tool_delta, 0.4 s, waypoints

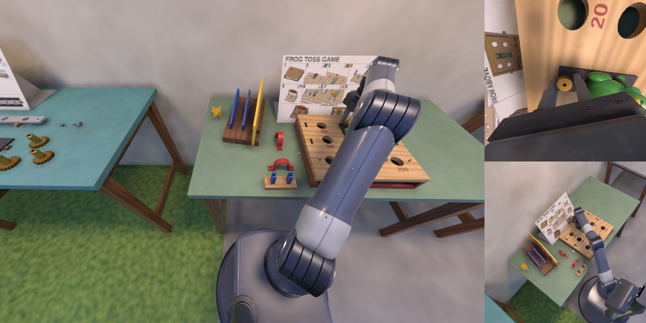R 465 470 569, 0 100 0, 40 0 -92, 34. Base. Head 0 53. Camera 561, 0 80 60, 100 0 0

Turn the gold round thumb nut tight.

R500500500500499391500 E497498
